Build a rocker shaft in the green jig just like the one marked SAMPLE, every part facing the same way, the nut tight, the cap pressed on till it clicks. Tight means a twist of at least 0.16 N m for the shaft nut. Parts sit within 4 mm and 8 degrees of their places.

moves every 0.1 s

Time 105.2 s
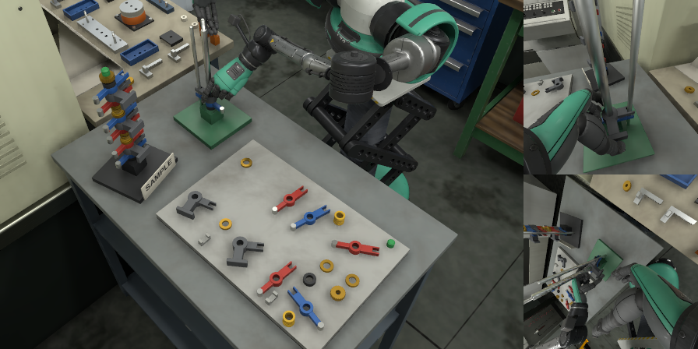C551 R464709565552516416459591492096t515488623i521606624m504606625r487607622l472604602e501713666 L463743525461587531563501577052t514498625i515406626m507455565r490458558l478459552e544679463

Lt501504500i501497500m500500506r500502507l501502505
Lm500500506l500501503
Li500502500m500501505r500500504
Ll500500502
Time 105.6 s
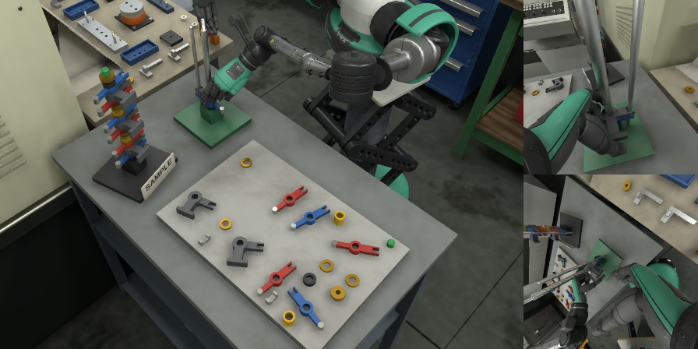C551 R464709565552516416459591492096t515488623i521606624m504606625r487607622l472604602e501713666 L463743525461587531563501577055t515500625i515406626m507456573r490460564l478460556e544679463

Lm500501502r500500502
hold
L502495498l501500502
L506486495
L514480489
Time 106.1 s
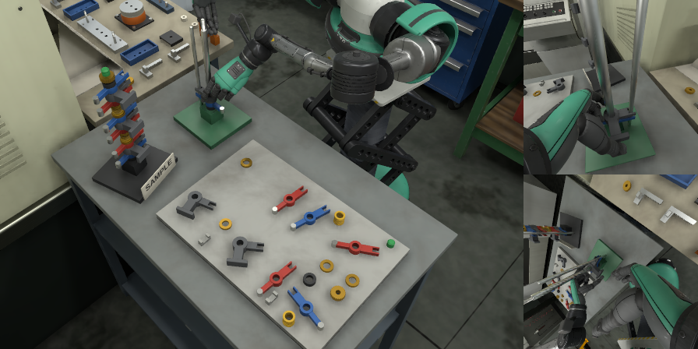C551 R464709565552516416459591492096t515488623i521606624m504606625r487607622l472604602e501713666 L464740524461587530563501577054t515500625i515406626m507457574r490460566l479460559e546678461

L523480483l500501501
L529484475500502500500e534490476
L532490468500506500500
L531497462500513499500
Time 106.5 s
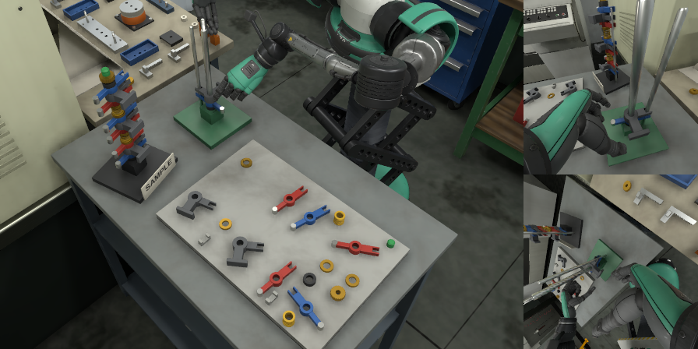C551 R464709565552516416459591492096t515488623i521606624m504606625r487607622l472604602e501712666 L474734514462587532566502575054t515500625i515406626m507457574r490460566l478461560e560675451

L528505458500522499500
L523507456499528499500e573517471
L521509456499529499500e566515482
L518508459500528500500
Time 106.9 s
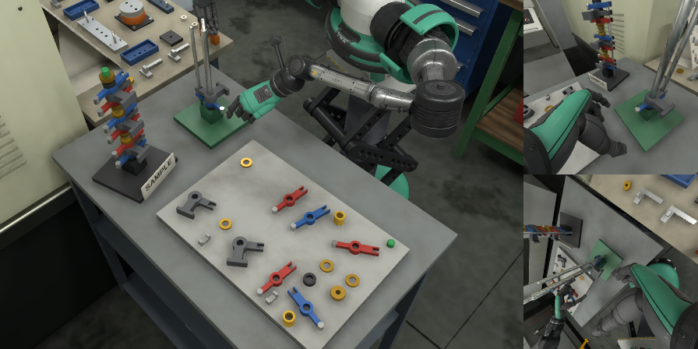C551 R464709564552516416459591492096t515488623i521606624m504606625r487607622l472604602e501713666 L486737497477588542588501548054t515500625i515406626m507457574r490460566l478461560e588682439

L517507462500526500500
L516508464500525500500
L515507464499525500500
L516508463499525500500e514522499
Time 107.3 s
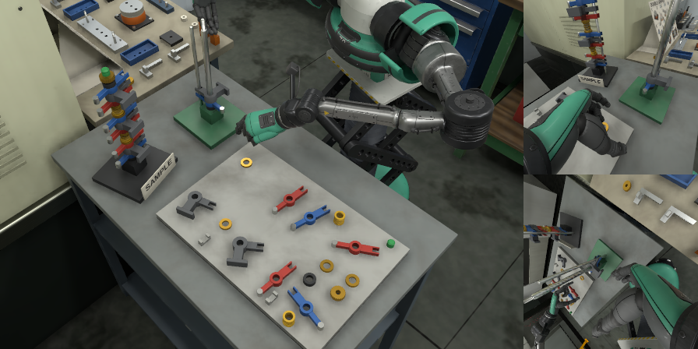C551 R464709565552516416459591492096t515488623i521606624m504606625r487607622l472604602e501713666 L493740482493588547599501513054t515500625i515406626m507457574r490460566l478461560e602688438

L517508462500527500500e508523498
L520509459500529500500e498516499
L520509457500531500500
L520508457499532500500
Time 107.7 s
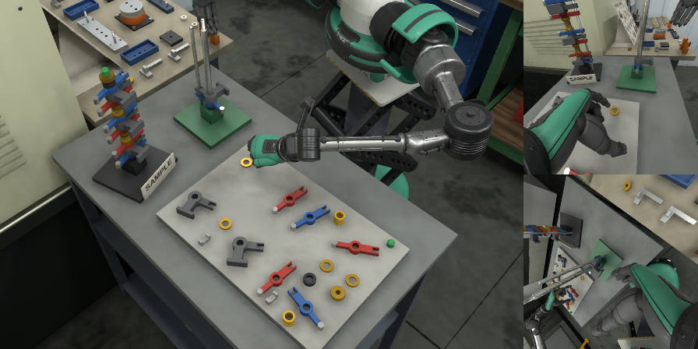C551 R464708565552516416459591492096t515488623i521606624m504606625r487607622l472604602e501712666 L500743467509588547598501479054t515501625i515406626m507457574r490460566l478461560e602695437

L521511458499533499500
L520509458499532499500
L518509461500530499500
L515507468500524499500
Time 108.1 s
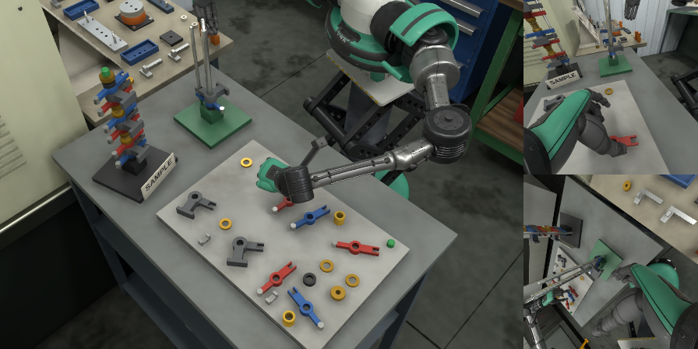C551 R464709565552516416459591492096t515488623i521606624m504606625r487607622l472604602e501712666 L510747447530588537576501435054t515501625i515406626m507457574r490460566l478461560e591698437

L511505478499517499500e479499503
L506502490498509499500
hold
hold
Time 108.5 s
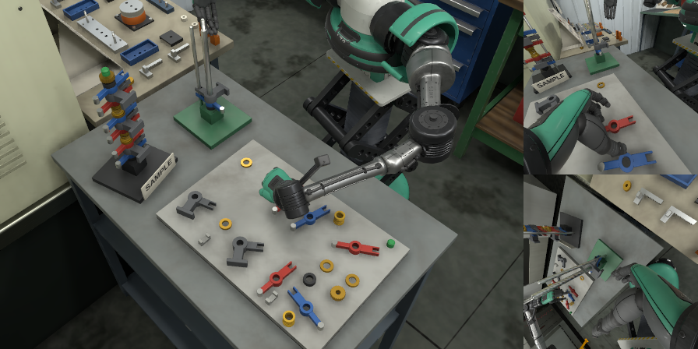C551 R464709565552516416459591492096t515488623i521606624m504606625r487607622l472604602e501713666 L513749441535588531566500424054t515501625i515406626m507457574r490460566l478461560e586698438

hold
hold
hold
hold
L497508503500501500500t500497500i500504500
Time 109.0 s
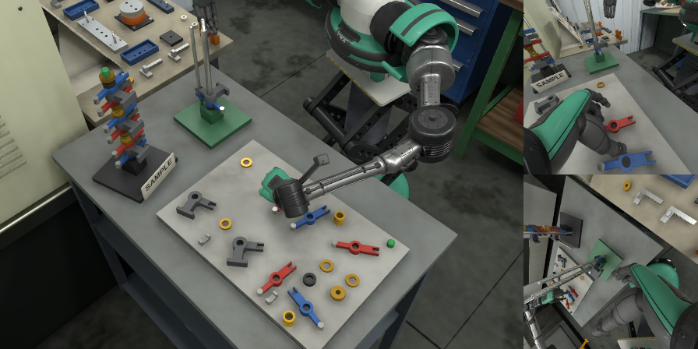C551 R464709565552516416459591492096t515488623i521606624m504606625r487607622l472604602e501713666 L513749441536588530565500424054t515500625i515406626m507457574r490460566l478461560e585698438

L495516506500502500500t500491500i500510500
L495520505t500489500i500512500
L496519503500501500500t500490500i500511500
L499517501t500491500i500505500
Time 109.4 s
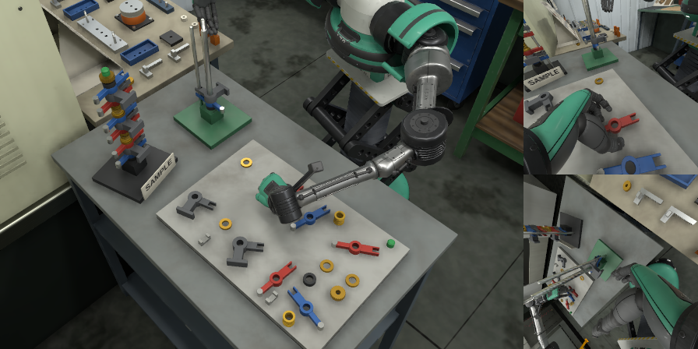C551 R464709565552516416459591492096t515488623i521606624m504606625r487607622l472604602e501713666 L511757442537588530564500423036t515489625i515420626m507457574r490460566l478461560e582701439

L500514501t500497500i500504500
L500509500t500498500
Lt500498500
L500500500t500495499i500506499l501500499
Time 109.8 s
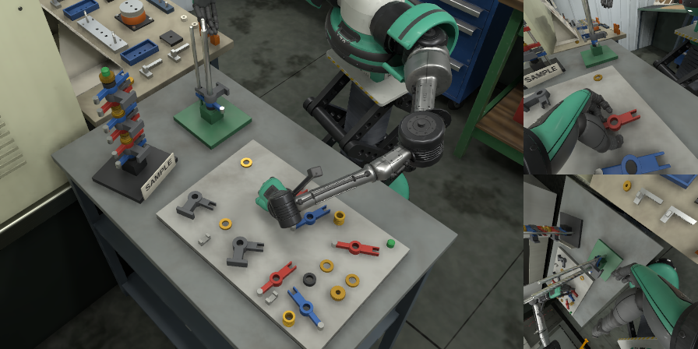C551 R464709565552516416459591492096t515488623i521606624m504606625r487607622l472604602e501713666 L511760442536588530564500423030t515485625i515423626m507457574r490460566l478461560e582703439

Lt500499500i500501500l501500500
Lt500499500i500499500
Lt500501500
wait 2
Lt500495500i500505500
hold
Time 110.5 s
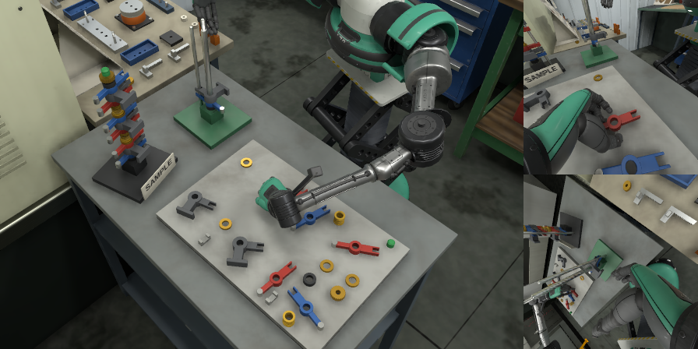C551 R464709565552516416459591492096t515488623i521606624m504606625r487607622l472604602e501713666 L511760442536588530564500423028t515483624i515424625m507457574r490460566l479461560e582703439

Lt500495500i500505500
Lt500496500i500505500
Lt500496500i500505500
Lt500496500i500505500
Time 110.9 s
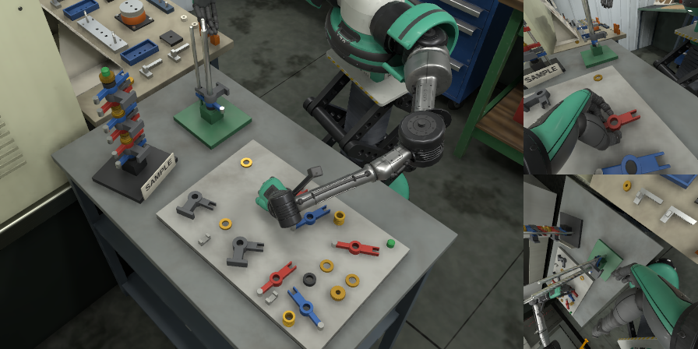C551 R464709565552516416459591492096t515488623i521606624m504606625r487607622l472604602e501713666 L511760442536588530564500423018t515477624i515431625m507457574r490460566l479461560e582703439

Lt500496500i500505500
Lt500496500i500505500
Lt500499499i500502499
Lt500494498i500507498m500500499r500500499l500500499
Lt501489497i502511497m500500497r500500497l500500497
Lt501487497i502512497l501500497
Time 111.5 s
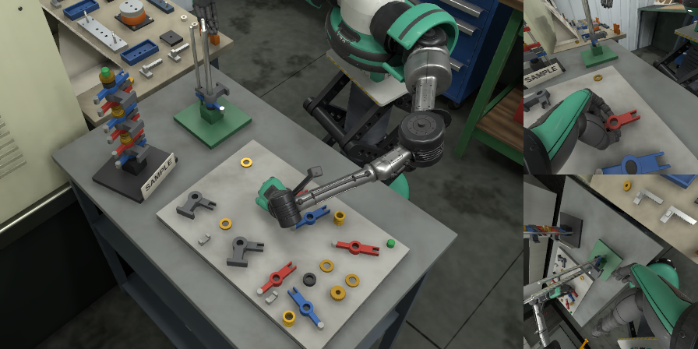C551 R464709565552516416459591492096t515488623i521606624m504606625r487607622l472604602e501713666 L511760442536588530564500423014t515474624i515434625m507457573r490460565l479461558e582703439

Li502512497m500500497r500500497
Lm500500497r500500497l501499497
Lm500500497
Lm500500497r500500497l500500498
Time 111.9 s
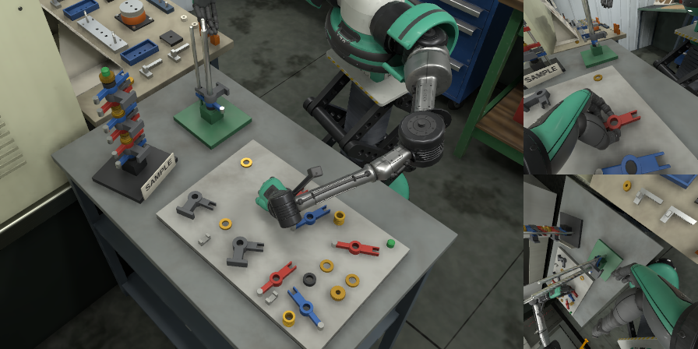C551 R464709565552516416459591492096t515488623i521606624m504606625r487607622l472604602e501713666 L511760442536588530564500423014t515474624i516434625m507457568r490460561l479460555e582703439

Lm500500497r500499497l500500498
hold
Lm500500497r500499498l500499498
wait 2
Lm500499498r500499499l500499499
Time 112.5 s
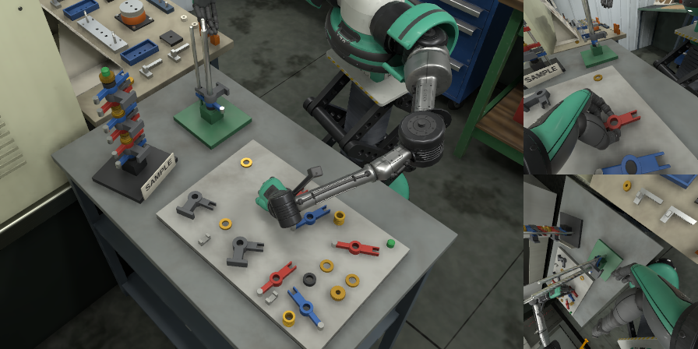C551 R464709565552516416459591492096t515488623i521606624m504606625r487607622l472604602e501713666 L511760442536588530564500423014t515474624i516434625m507456564r490459557l478460552e582703439

L500493500
L500482500
L499471503500498500500m500499500r500499499e506488498
L496464508500494500500e511484498
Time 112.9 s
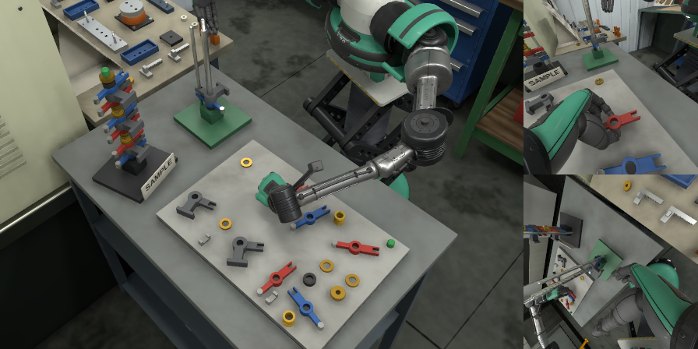C551 R464709565552516416459591492096t515488623i521606624m504606625r487607622l472604602e501713666 L511754443536588530564500424014t515474624i516434625m507455563r490458556l478459551e583700438

L492460514500487500500e517486497
L487458521500480500500e523487497
L485458526500475500500e528486498
L483456528500474501500
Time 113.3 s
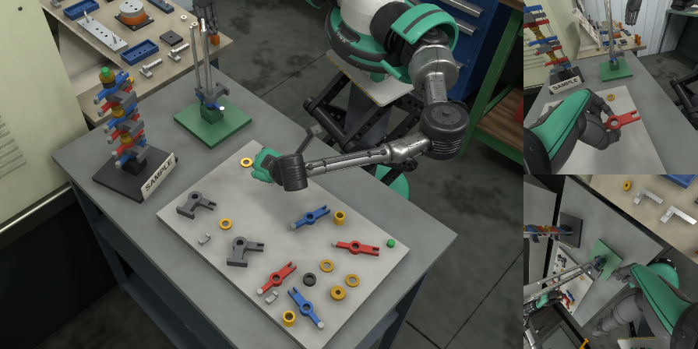C551 R464709565552516416459591492096t515488623i521606624m504606625r487607622l472604602e501713666 L506737451528588538582499442015t515474624i516434625m507455563r490458556l478459551e592694437

L483456529500473501500
L484457529501473500500
L484457529501474500500
L484457529501474500500
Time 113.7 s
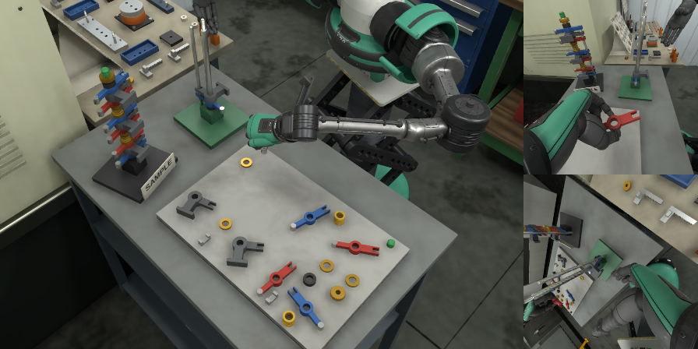C551 R464709565552516416459591492096t515488623i521606624m504606625r487607622l472604602e501713666 L499719463511588545597500477015t515474624i516434625m507455563r490458556l478459551e599689438

L484457529500474500500e505482503
L484457529500473500500e500478504
L484456530500473501500e496472506
L484458531500474500500e489472507
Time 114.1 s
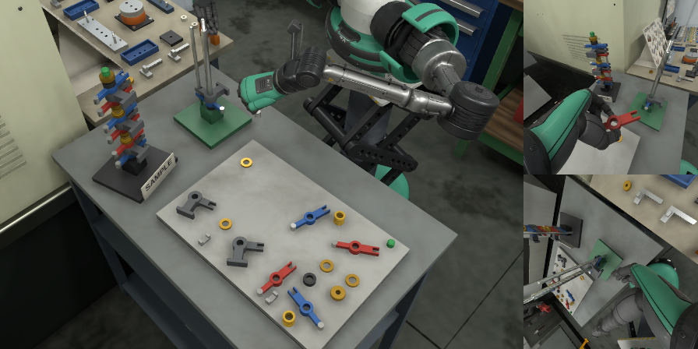C551 R464709565552516416459591492096t515488623i521606624m504606625r487607622l472604602e501713666 L491701476493588546599500515015t515474624i516434625m507455563r490458556l478459551e600680439

L483456530500474500500e483467510
L483457530501474500500e478464514
L482459531501475500500e475460519
L480465533500477500500e470460524
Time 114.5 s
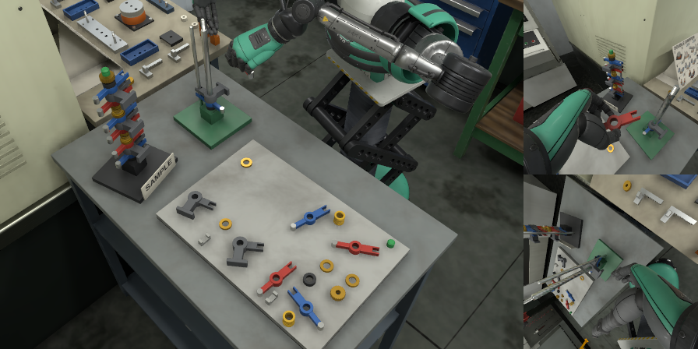C551 R464709565552516416459591492096t515488623i521606624m504606625r487607622l472604602e501713666 L484684488477588541587499549015t515474624i516434625m507455563r490458556l478459551e591665445

L476471535500481500500e467462528
L472480536500485500500e465468530
L470488535500490500500e465475530
L470496534500494501500e466483528
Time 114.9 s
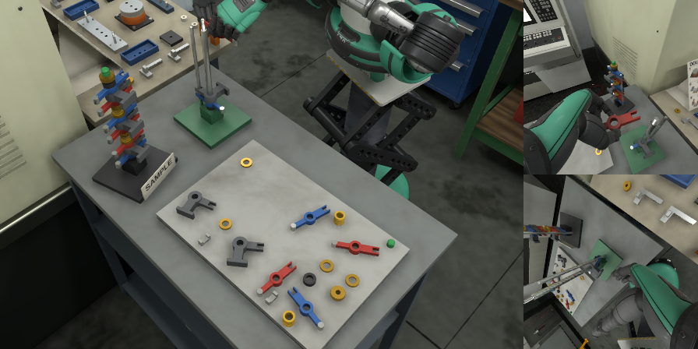C551 R464709565552516416459591492096t515488623i521606624m504606625r487607622l472604602e501712666 L472675503469589535574499567015t515474624i516434625m507455563r490458556l478459551e576652457

L473500530t502488498e470490524
L477502524e475495520
L485502516e484497513
L493501507
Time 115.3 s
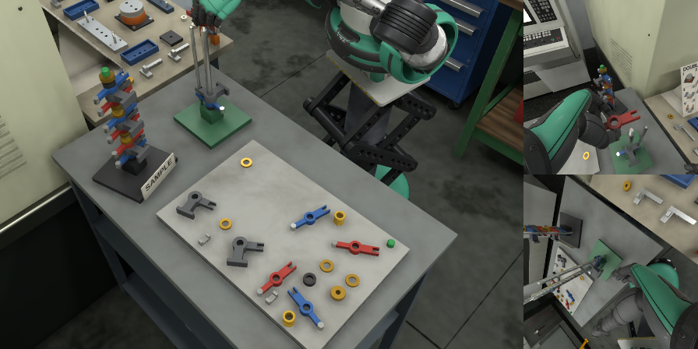C551 R464709565552516416459591492096t515488623i521606624m504606625r487607622l472604602e501713666 L462676513468588534573500569014t516474624i516434625m507455563r490458556l478459551e566649466

hold
hold
L501500500
hold
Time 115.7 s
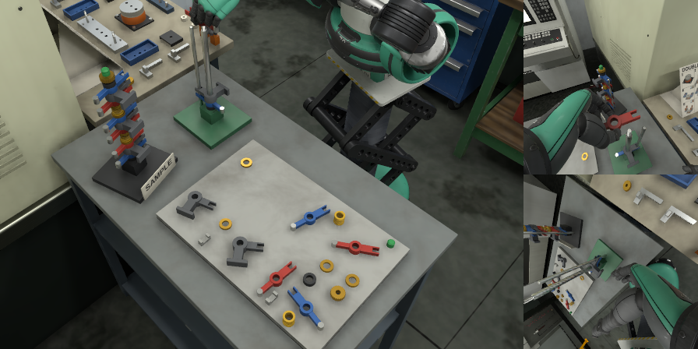C551 R464709565552516416459591492096t515488623i521606624m504606625r487607622l472604602e501713666 L462675513468588534573500569014t516474624i516434625m507455563r490458556l478459551e566649466

hold
hold
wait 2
L500500508
L499501516
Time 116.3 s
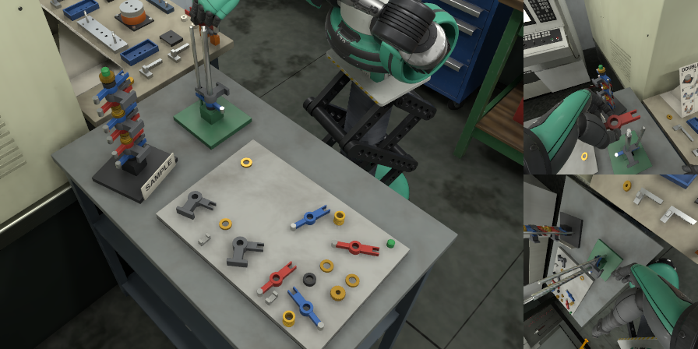C551 R464709565552516416459591492096t515488623i521606624m504606625r487607622l472604602e501713666 L462676514467588534573500569014t516474624i516434625m507455563r490458556l478459551e565648466

L498501520500500501500t501490497i501510497
L498501518
L499504511
L500508503t501490498i501509498
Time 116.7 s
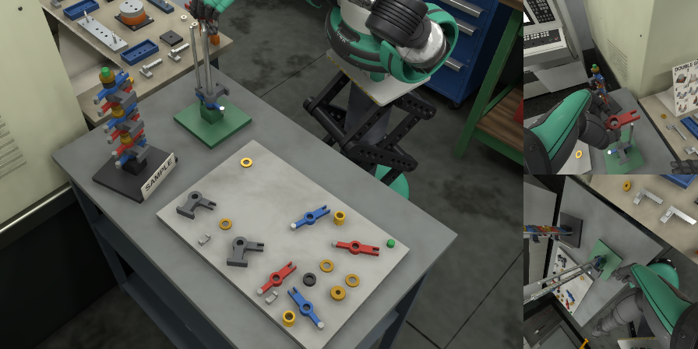C551 R464709565552516416459591492096t515488623i521606624m504606625r487607622l472604602e501713666 L461677521467588534572501569015t516474624i515434625m507455563r490458556l478459551e563647470

L500513500501501500500
L500515499
L500517499t501491498e501502497
L500517499
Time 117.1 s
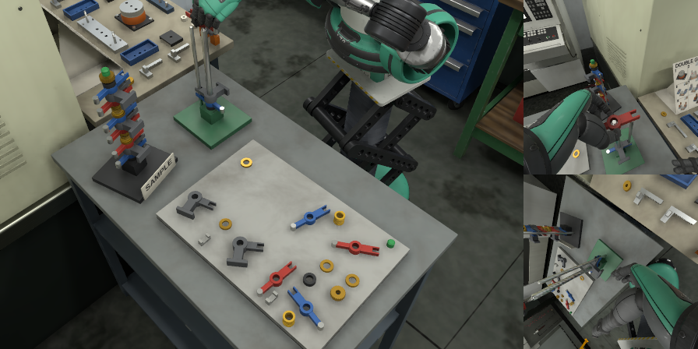C551 R464709565552516416459591492096t515488623i521606624m504606625r487607622l472604602e501713666 L461683521467588535573500568014t516474624i515434625m507455563r490458556l478459551e562649468

L500515498
L500512497
L500508497
hold
